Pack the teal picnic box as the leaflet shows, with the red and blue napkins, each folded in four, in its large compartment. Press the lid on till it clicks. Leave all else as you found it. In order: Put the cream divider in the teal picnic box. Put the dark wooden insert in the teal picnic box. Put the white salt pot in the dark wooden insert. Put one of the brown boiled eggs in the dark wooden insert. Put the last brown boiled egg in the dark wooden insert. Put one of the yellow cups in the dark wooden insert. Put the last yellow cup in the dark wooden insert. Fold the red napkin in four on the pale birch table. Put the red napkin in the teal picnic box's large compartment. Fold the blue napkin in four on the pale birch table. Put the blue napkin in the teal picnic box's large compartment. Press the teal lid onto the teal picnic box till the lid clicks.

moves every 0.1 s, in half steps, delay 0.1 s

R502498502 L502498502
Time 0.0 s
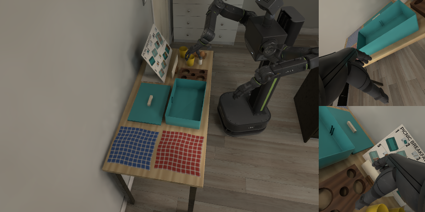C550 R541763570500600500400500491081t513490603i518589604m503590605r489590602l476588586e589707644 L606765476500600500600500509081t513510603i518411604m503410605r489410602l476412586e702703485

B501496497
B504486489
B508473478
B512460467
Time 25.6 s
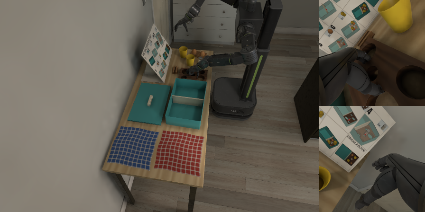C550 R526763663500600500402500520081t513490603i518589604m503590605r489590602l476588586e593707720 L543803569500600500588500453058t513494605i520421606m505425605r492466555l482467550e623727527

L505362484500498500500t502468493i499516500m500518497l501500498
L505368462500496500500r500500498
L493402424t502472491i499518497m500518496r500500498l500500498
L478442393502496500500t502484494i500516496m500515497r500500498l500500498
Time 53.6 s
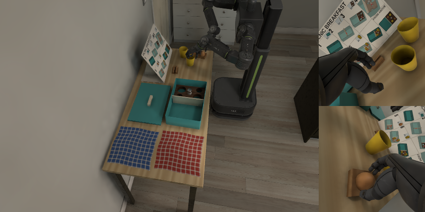C550 R569799633495599509413500451047t513509605i520568605m505568605r491534556l482533550e585725711 L542774588500600500594500466044t513489605i520432605m506432605r491466555l482467549e617738527

Rt500504500i500495500m500495500
Rt500504500i500495500m500495500
Rt500504500i500495500m500495500
Rt500504500i500495500m500495500
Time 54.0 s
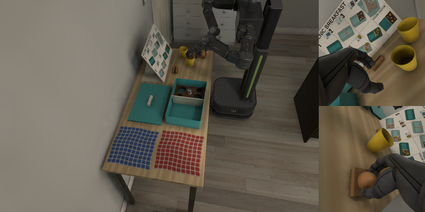C550 R569801633495599509413500451036t513513605i520563605m505562605r491534556l482533550e585728711 L542774588500600500594500466044t513489605i520432605m506432605r491466555l482467549e617738527

Rt500502500i500499500m500499500
Rt500507499i500498499m500498499r500500499l500500499
Rt501512498i499496499m500496498r500500497l500500498
Rt501513498i499494499m500495498l501500498
Rt501513498i499492499m500493498l501500498
Rr500500498l501501498
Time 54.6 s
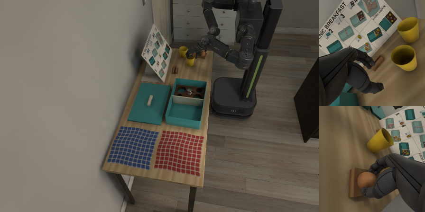C550 R569801633495599509413500451033t513515605i520561605m505561605r492534553l482533548e585728711 L542774588500600500594500466044t513489605i520432605m506432605r491466555l482467549e617738527

R502488500r500500498
R502468500r500500498l500500498
R502438502
R502408502r500500498l500500498
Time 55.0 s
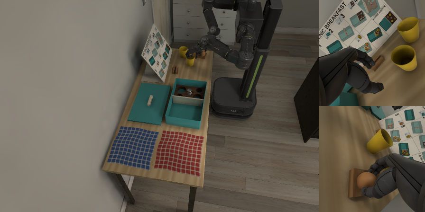C550 R569799633495599509413500451033t513515605i520561606m505560605r492534551l482534546e585727712 L542774588500600500594500466044t513489605i520432605m506432605r491466555l482467549e617738527

R502388502
R502378500
R502386500r500501498l500501498
R502406502e528430505
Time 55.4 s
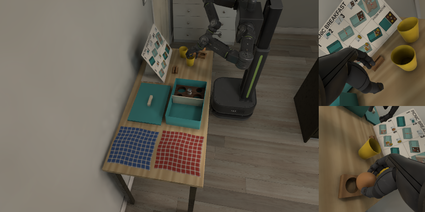C550 R569783633495599509413500451033t513515605i520561606m505560605r492534549l482534545e587718714 L542774588500600500594500466044t513489605i520432605m506432605r491466555l482467549e617738527

R504436502e526440501
R504464502
hold
Rr500501499l500501500
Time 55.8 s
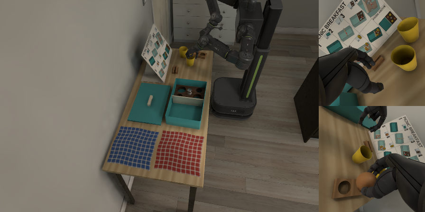C550 R569771633495599509413500451033t513515605i520561606m505560605r492534548l482535543e591708715 L542774588500600500594500466044t513489605i520432605m506432605r491466555l482467549e617739527

hold
hold
hold
B499503500
B498509500
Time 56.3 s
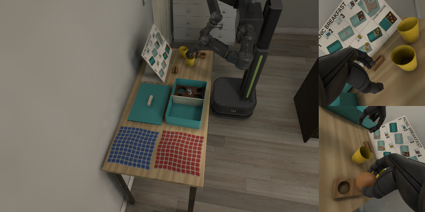C550 R569771633495599509413500451033t513515605i520561606m505560605r492535547l481535543e592708715 L542774588500600500594500466044t513489605i520432605m506432605r491466555l482467549e617739527

B497516500
B496522500
B495528500
B494534500
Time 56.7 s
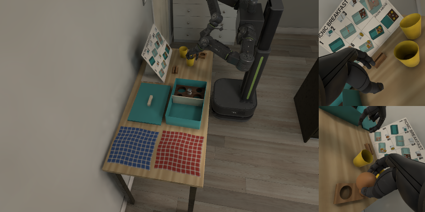C550 R569771627495599509413500451033t513515605i520561606m505560605r492535547l481535543e591708708 L542774582500600500594500466044t513489605i520432605m506432605r491466555l482467549e617738521

B493540500
B492545500
B491550499
B490554499
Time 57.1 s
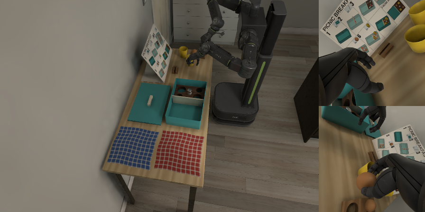C550 R569771611495599509413500451033t513515605i520561606m505560605r492535547l481535543e591708692 L541774565500600500594500466044t513489605i520432605m506432605r491466555l482467549e617738504

B489557500
B488560500
B488562500
B488564500
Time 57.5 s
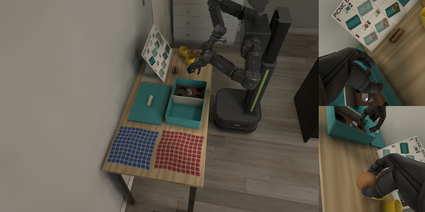C550 R568771586495599509413500451033t513515605i520561606m505560605r492535547l481535543e591708667 L541774540500600500594500466044t513489605i520432605m506432605r491466555l482467549e616738480

B488565500
L502498502 B488565499
B488564499
B488563500
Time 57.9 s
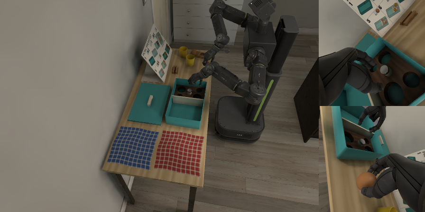C550 R568771558495599509413500451033t513515605i520561606m505560605r492535547l481535543e590708639 L540774512500600500594500466044t513489605i520432605m506432605r491466555l482467549e615739452

B489562500
R502498502 B489560500
B490556500
B490552500
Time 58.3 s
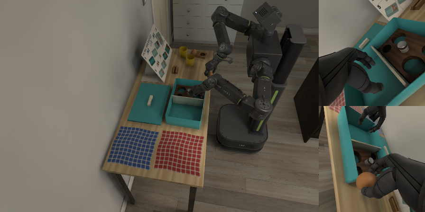C550 R567771531495599509413500451033t513515605i520561606m505560605r492535547l481535543e590708612 L539774485500600500594500466044t513489605i520432605m506432605r491466555l482467549e615739425

B491548499
B492544499
B493539500
Rm500495499r499501500 B494533500
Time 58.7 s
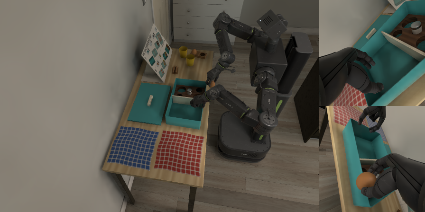C550 R567771509495599509413500451033t513515605i520561606m505560605r492535547l481535543e589708591 L539774464500600500594500466044t513489605i520432605m506432605r491466555l482467549e614739403

B495526500
B496520500
B497514500
B499508500
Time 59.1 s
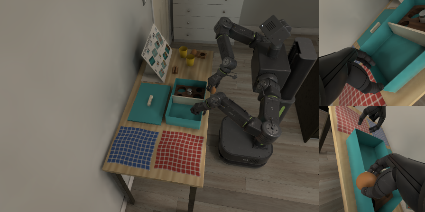C550 R566771497495599509413500451033t513515605i520561606m505560605r491536547l481536543e589708579 L539774452500600500594500466044t513489605i520432605m506432605r491466555l482467549e613739391

hold
hold
hold
hold
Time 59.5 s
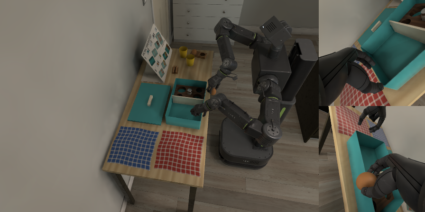C550 R566771495495599509413500451033t513515605i520561606m505560605r491536547l481536543e589708577 L538774450500600500594500466044t513489605i520432605m506432605r491466555l482467549e613739389

hold
hold
hold
hold
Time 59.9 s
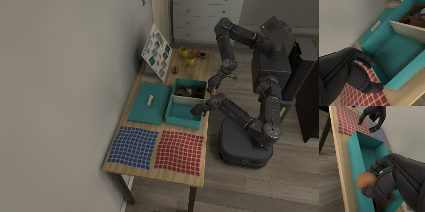C550 R566771495495599509413500451033t513515605i520561606m505560605r491536547l481536543e589708577 L538774450500600500594500466044t513489605i520432605m506432605r491466555l482467549e614739389

R491500524
R478504547500502500500
R461508582500504500500
R446510606500506500500
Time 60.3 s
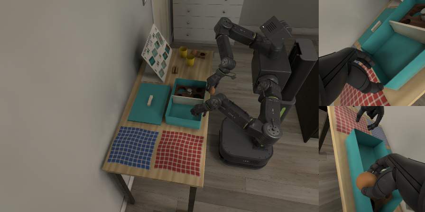C550 R564771499495599509412500452033t513515605i520561606m505560605r491536547l481536543e589708579 L538774450500600500594500466044t513489605i520432605m506432605r491466555l482467549e614739389

R439516622500506500500
R437526624500506500500
R448552606500506500500
R461578582
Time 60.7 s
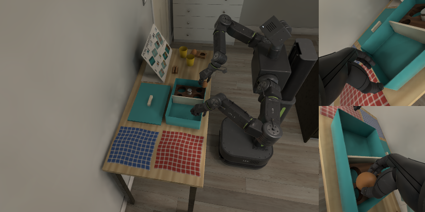C550 R554774518496599509411500455033t513515605i520561606m505560605r491536547l481536543e592712595 L538774450500600500594500466044t513489605i520432605m506432605r491466555l482467549e614739389

R478584551
R491574524
R498548510
hold
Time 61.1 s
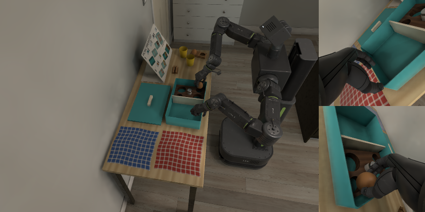C550 R549787526496599509410501456033t513515605i520561606m505560605r491536547l481536543e593720602 L538774450500600500594500466044t513489605i520432605m506432605r491466555l482467549e614738389

hold
hold
hold
hold
R500510500
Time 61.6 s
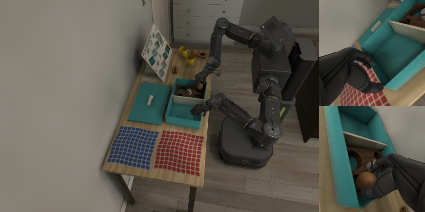C550 R549789526496599509410500456033t513515605i520561606m505560605r491536547l481536543e592722602 L538774450500600500594500466044t513489605i520432605m506432605r491466555l482467549e614738389

R500522500
R500532500
R500536500
R502540500
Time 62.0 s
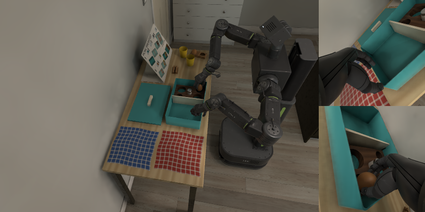C550 R549793526496599510410501456033t513515605i520561606m505560605r491536547l481536543e592724602 L538774450500600500594500466044t513489605i520432605m506432605r491466555l482467549e614738389

R502540500e492524494
R502530502e494516494
Re496510494
hold
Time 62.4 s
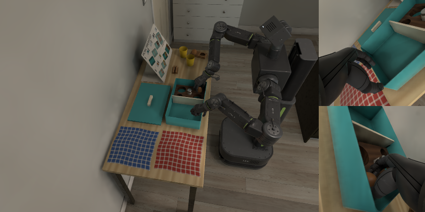C550 R549799526496599510410501456033t513515605i520561606m505560605r491536547l481536543e590728601 L538774450500600500594500466044t513489605i520432605m506432605r491466555l482467549e614738389

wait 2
Rt501507499i500496499m500497499
Rt500501500i500500501m500499500
Rt500499500i500501500m500501500
Rt500499500i500502500m500502500
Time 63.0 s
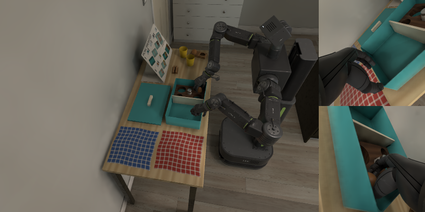C550 R549799526496599509410500456034t513514605i520561606m505560605r491536547l481536543e590728601 L538774450500600500594500466044t513489605i520432605m506432605r491466555l482467549e614738389

R502498500t500498500i500503500m500503500
Rt500497500i500504500m500503500
Rt501494500i500509500m500507500r500498502l501498502
Rt501494500i500510500r501497503l500499502
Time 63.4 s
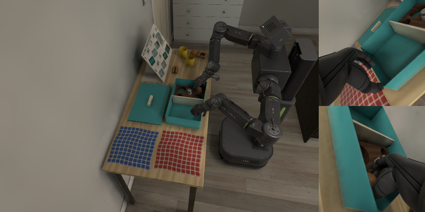C550 R549799526496599509410500456037t512513605i520562606m505563605r491536547l481536543e590728601 L538774450500600500594500466044t513489605i520432605m506432605r491466555l482467549e614738389

Ri501510500r500500504l500499503
Rt500500499i501509499m500501500r500500504l500499502
R502486500t500502500l501498503
R502464500i502509499l501499503
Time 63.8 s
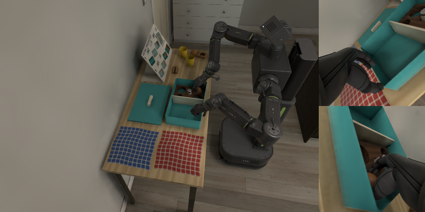C550 R549799526496599509410500456047t513508605i519566605m505569605r491534551l481534546e590728601 L539774450500600500594500466044t513489605i520432605m506432605r491466555l482467549e614738389

R502432504i501503500r500500502l501499502
R502400512498502500500i500497501
R503390536496508500500t499496500i499499501m500504500r500500502l500500501
R505400570492518496500
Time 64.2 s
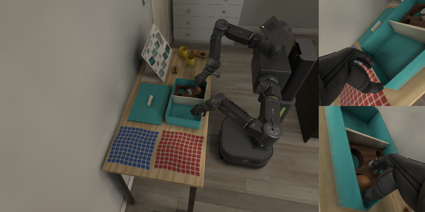C550 R549790526496599509410500456049t513509605i520573605m505569605r491534554l482532549e592723602 L538774450500600500594500466044t513489605i520432605m506432605r491466555l482467549e614738389

R506430606488526494500e573470585
R505460632484530495500l500500501e584494597
R507484644484534495500
R508498650482536495500
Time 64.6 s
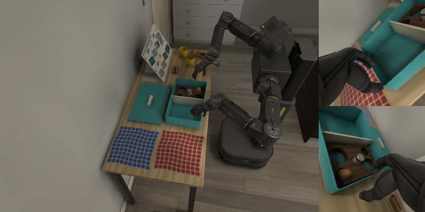C550 R549777539498600504406500467054t512506605i520573606m505573605r491534555l482532550e603717614 L538774450500600500594500466044t513489605i520432605m506432605r491466555l482467549e614738389

R508502650482536495500
R508504652482536497500
R510504652482536497500
R510504652482536499500e606534558
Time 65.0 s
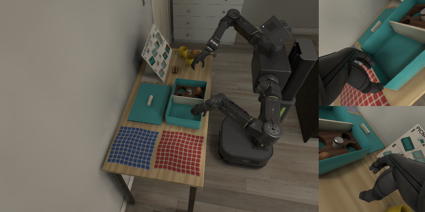C550 R550777563501600493401500486055t512506605i520573606m505573605r491534555l482532550e619722629 L538774450500600500594500466044t513489605i520432605m506432605r491466555l482467549e614738389

R510504650482536499500
R508502650482536501500
R508502650482538501500
R510502650482538503500
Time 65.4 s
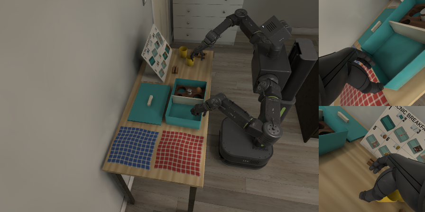C550 R551777587499598482400500506055t512506605i520573606m505573605r491534555l482532550e636728638 L538774450500600500594500466044t513489605i520432605m506432605r491466555l482467549e614738389

R510502650482536505500
R510504650484536505500
R510504650484536505500
R510504650484536507500
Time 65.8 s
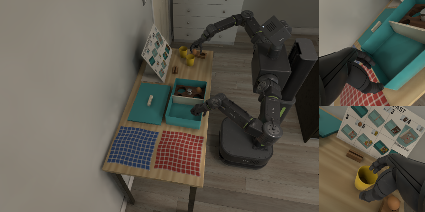C550 R551778610493596473403500526055t512506605i519573606m505573605r491534555l482532550e649733642 L538774450500600500594500466044t513489605i520432605m506432605r491466555l482467549e614739389

R509508644484536507500
R511518636486534507500
R510532608488528506500
R507544568
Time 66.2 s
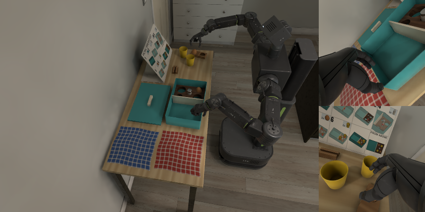C550 R552779634484593466410501544055t512506605i520573606m505573605r491534555l482532550e656737643 L538774450500600500594500466044t513489605i520432605m506432605r491466555l482467549e614739389

R503542532
hold
R502512502
hold
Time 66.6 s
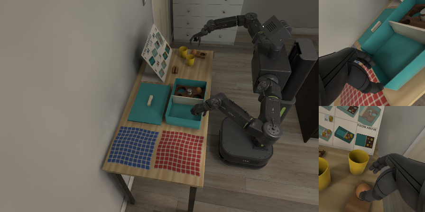C550 R553785642480591464414501551055t512506605i519573606m505573605r491534555l482532550e657739643 L538774450500600500594500466044t513489605i520432605m506432605r491466555l482467549e614739389

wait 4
R500498498
hold
hold
R502498498
hold
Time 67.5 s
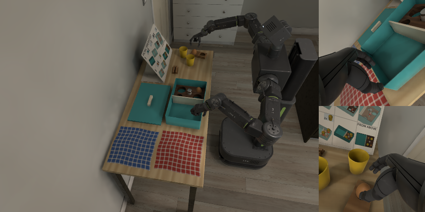C550 R553786642480591465414500551055t512506605i519573606m505573605r491534555l482532550e657739643 L538774450500600500594500466044t513489605i520432605m506432605r491466555l482467549e614739389

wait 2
R502518498e496496498
R502540498e492500498
R502558498e488502498
R502568498t500502500i500498500m500497500e486506501
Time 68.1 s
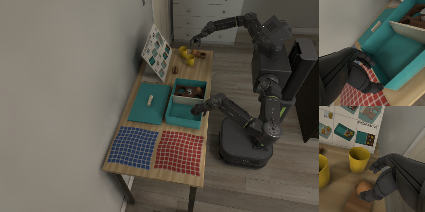C550 R552790642480591465414500551055t512506605i519573606m505573605r491534555l482532550e656738643 L538774450500600500594500466044t513489605i520432605m506432605r491466555l482467549e614738389

R502564498t500504500i500496500m500495500e486506501
R502554498t500504500i500496500m500495500
R502534498t500504500i500496500m500495500
R502516500t500504500i500496500m500495500
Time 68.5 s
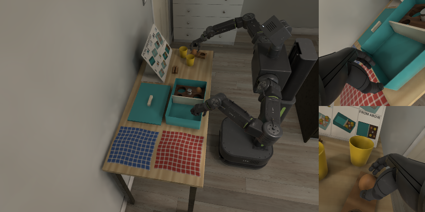C550 R552800642480591465414500551047t512509605i519569606m505568605r491534555l482532550e654739643 L538774450500600500594500466044t513489605i520432605m506432605r491466555l482467549e614738389

Rt500504500i500495500m500495500
Rt500504500i500495500m500495500
Rt500504500i500495500m500495500
Rt500499500i500495500m500499500
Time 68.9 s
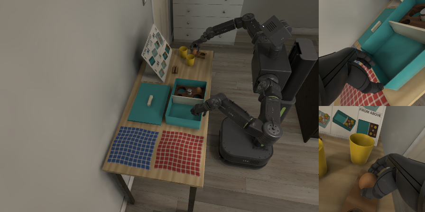C550 R552801642480591465414500551038t513513605i519563606m505563606r491534555l482532550e654740643 L539774450500600500594500466044t513489605i520432605m506432605r491466555l482467549e614738389

Rt500499500i500494500
Ri500494500
Rt500503499i500499499m500498499
Rt501508499i500498499m500496499r500500499l500501499
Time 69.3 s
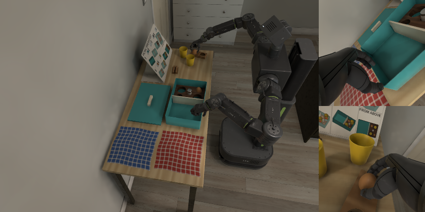C550 R552801642480591465414500551036t512511605i520559606m505562605r491534555l482532550e654740643 L538774450500600500594500466044t513489605i520432605m506432605r491466555l482467549e614738389

Rt501513498i500496498m500494498r500500497l501500498
Rt501513499i499494499l501500498
R502488498t500508499i499495499m500496499l501500498
R502466500r500500498l501500498
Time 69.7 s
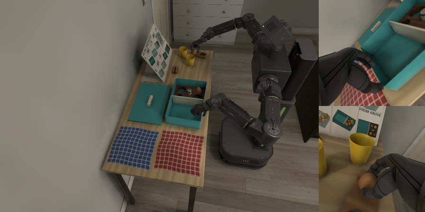C550 R553801642480591465414500551034t513514605i520559605m506561605r492534553l482533548e654740643 L538774450500600500594500466044t513489605i520432605m506432605r491466555l482467549e614738389

R500434498500502500500r500500498
R498402494500506500500i500496499r500500498l500500498
R487386480500514500500
R473390463500528500500t501510499i500495499m500495499r500500498l500500498
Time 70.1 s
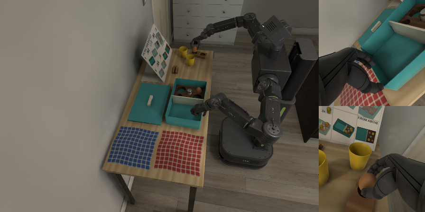C550 R552791641479591465415500552034t512513604i520559605m506561605r492534551l483533546e656739643 L538774450500600500594500466044t513489605i520432605m506432605r491466555l482467549e614738389

R462408435500534500500t501512498r500501498l500501498
R456434406500532500500i499494499e446468494
R456454382502524502500t501513498i499493499m499493498r500501498e434464490
R457472368502516502500l500501499e421462485
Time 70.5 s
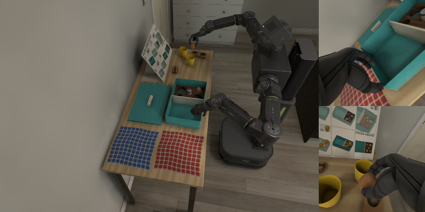C550 R546777631474591469425501566033t512514604i520559605m506561605r492535549l482534544e652735642 L538774450500600500594500466044t513489605i520432605m506432605r491466555l482467549e614738389

R461480361500510502500r500501499
R461486359500508500500
R463488359498506500500
R463488359498506500500
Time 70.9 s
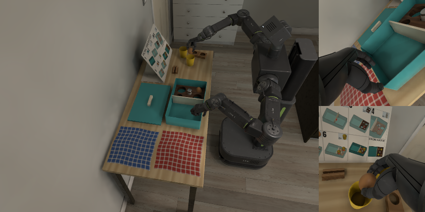C550 R539774609472592471429500571033t512514604i520558605m505561605r492536547l482534543e639729640 L538774450500600500594500466044t513489605i520432605m506432605r491466555l482467549e614739389

R463488359498506500500e394464448
R463488359500506500500
R463486359500506502500
R463488357500506502500e393460414
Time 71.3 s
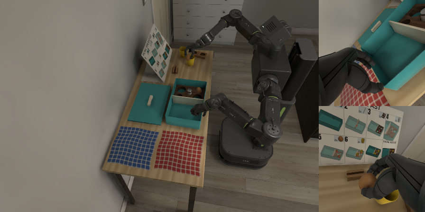C550 R533772586471591472432500573033t512514604i520558605m505561605r492536547l482534543e622724632 L538774450500600500594500466044t513489605i520432605m506432605r491466555l482467549e614739389

R463488357500506502500e398442396
R463488359500506500500e405432381
R465488361500506500500e417430369
R465486361500506500500e425446365
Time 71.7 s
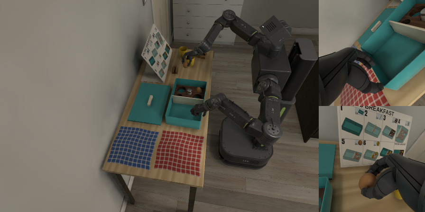C550 R526770563470591473434500575033t512514604i520558605m505561605r492536547l482534543e605716617 L538774450500600500594500466044t513489605i520432605m506432605r491466555l482467549e614738389

R465486361500506502500e435454356
R463486361498508502500e443470356
R463488361498508502500
R463488361
